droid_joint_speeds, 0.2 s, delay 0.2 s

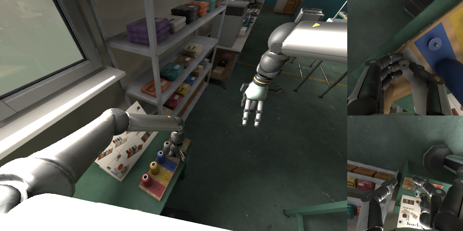R joints 120 32 -123 86 -74 24 -40, 607 -249 1221, 3 0 -100, -100 0 -3, 34, tips 0 -27 145, 23 103 129, 0 25 147, -23 102 130. L joints 65 11 -106 69 -62 -16 87, 498 49 841, 0 0 -100, -49 87 0, 19, tips 0 17 144, 23 -13 145, 0 -20 147, -23 -12 145. Torso joints 925. Base. Camera 135 12 1649, 65 11 -75, 16 -99 0

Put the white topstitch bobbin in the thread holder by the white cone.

[0.00, 0.00, 0.00, 0.00, 0.00, 0.00, 0.00, 0.73, 0.000, 0.000, 0.000, 0.000, 0.000, 0.000, 0.000, 0.000, 0.000, 0.000, 0.000, 0.000, 0.02, 0.01, 0.02, 0.03, -0.03, 0.00, 0.01, 0.96, 0.000, 0.000, 0.000, 0.000, 0.000, 0.000, 0.000, 0.000, 0.000, 0.000, 0.000, 0.000, 0.000, 0.000, 0.000, 0.00]
